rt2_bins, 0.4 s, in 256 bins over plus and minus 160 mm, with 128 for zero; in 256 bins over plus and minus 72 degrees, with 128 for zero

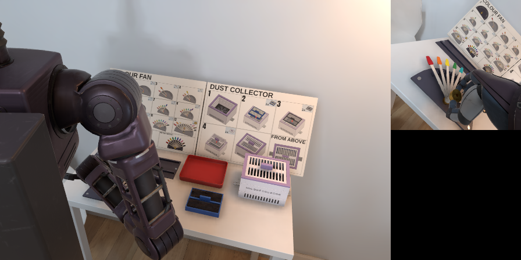R 326 -63 36, 0 0 -100, 97 -22 0, 10, tips 14 23 91, 14 54 92, 6 38 53, -8 35 47, -18 35 43. Base. Camera -359 -264 722, 83 -8 -55, -7 -100 5

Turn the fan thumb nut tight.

0 129 128 128 127 128 152 199 127 121 130 127 136 130 128 128 128 128 127 128 128 128 128 128 128 128
